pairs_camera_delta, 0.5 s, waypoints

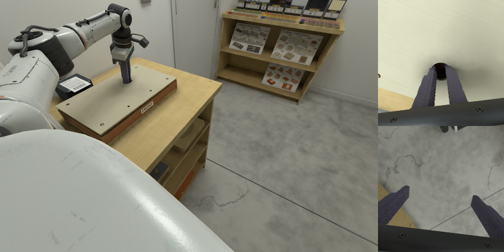R 451 301 132, 0 69 72, -28 -69 66, 128. L -278 -201 744, -19 63 76, -4 77 -64, 19. Base. Head 41 46. Camera 465, 0 -69 -72

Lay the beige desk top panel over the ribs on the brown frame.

R: position x=+0 y=+1 z=-1 | L: position x=+1 y=-3 z=+3 rotation rx=-0.5 ry=+0.3 rz=+0.3 grip=+13
